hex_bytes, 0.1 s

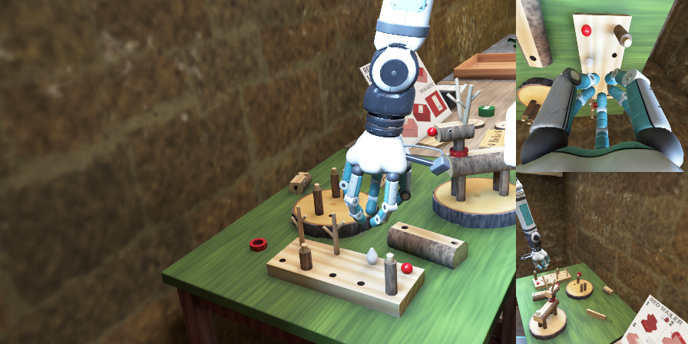R 141 396 752, -19 98 4, -98 -19 0, 24, tips 0 -20 146, 19 -6 146, 12 16 146, -12 16 147, -19 -6 147. Base. Camera 544, -5 36 93, 99 13 0

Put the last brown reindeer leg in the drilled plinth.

8D87BC82E89782B7F9D9A800800800800800800800800800800800800800800800800800800
